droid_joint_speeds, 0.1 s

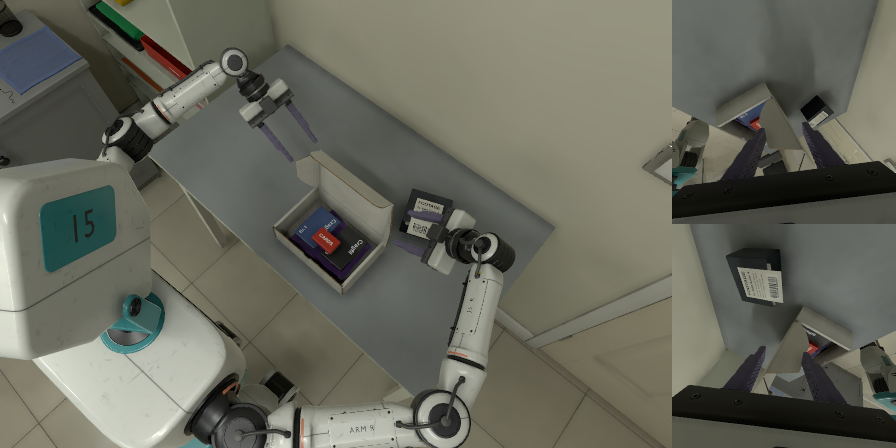R joints 91 52 -85 69 -52 75 -90, 581 -225 1020, 13 68 -72, -95 -13 -29, 67. L joints 81 31 -62 55 110 -86 90, 609 122 1020, 2 -69 -72, 91 -28 29, 67. Torso joints 347. Base. Camera 146 -348 1932, 34 26 -90, 61 -79 0

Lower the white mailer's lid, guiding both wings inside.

[-0.01, 0.00, 0.00, 0.07, -0.02, -0.06, 0.05, 0.48, -0.01, -0.03, 0.00, 0.06, -0.02, 0.04, 0.06, 0.48, 0.000, 0.000, 0.000, 0.00]
